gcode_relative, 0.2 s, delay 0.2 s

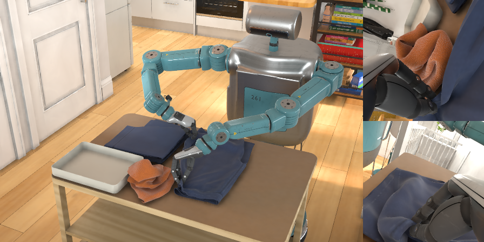R 369 -246 842, -32 26 -91, 17 96 22, 0, tips 14 34 124, 21 47 124, 4 46 125. L 676 -162 836, 44 1 -90, -28 95 -13, 0, tips 15 -37 126, 23 -51 126, 5 -50 127. Base. Camera 1942 439 1829, -80 -38 -47, -43 91 0

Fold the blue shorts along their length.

T1 G91 G1 X-5.5 Y-2.0 Z-1.6 A0.3 B-1.6 C-0.1 S0.1
